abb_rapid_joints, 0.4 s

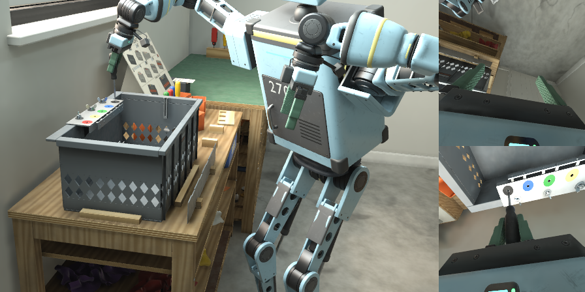R joints 0 120 17 105 96 -71 72, 471 -499 361, 23 -25 -94, 71 71 -1, 25. L joints 142 66 -100 132 -72 86 -152, 368 249 383, 16 -13 -98, 62 78 0, 110. Torso joints 460. Base. Camera 1143 991 703, -57 -74 -36, -80 60 5
T_ROB_R: MoveAbsJ [-0.3,119.9,16.6,105.2,96.4,-71.0,72.2], vmax, fine, tool0;
T_ROB_R: g_MoveTo 24.9;
T_ROB_L: MoveAbsJ [142.4,65.6,-99.5,131.8,-72.3,85.7,-152.3], vmax, fine, tool0;
T_ROB_L: g_MoveTo 110.0;
Set_torso [459.6];
Set_base [0.0,0.0,0.0];

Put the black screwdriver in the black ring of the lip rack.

T_ROB_R: MoveAbsJ [-0.2,118.9,15.9,106.0,94.9,-69.9,72.5], vmax, fine, tool0;
T_ROB_R: g_MoveTo 12.1;
T_ROB_L: MoveAbsJ [142.3,65.7,-99.5,131.7,-72.3,85.7,-152.4], vmax, fine, tool0;
Set_base [0.1,0.1,0.0];
